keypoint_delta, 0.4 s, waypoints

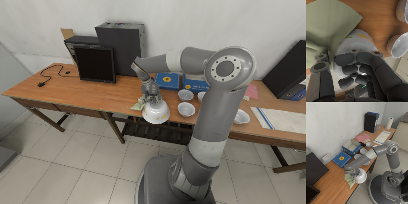R 20 541 480, 31 95 -8, 92 -32 -23, 52, tips 0 -95 175, 30 -27 114, 0 -20 125, -30 -26 116. Base. Head -5 48. Camera 1362, 0 74 67, 100 0 0

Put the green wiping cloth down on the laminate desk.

R447517519558488486527473494t500503501i500500500m500490492r500500500 B500500500
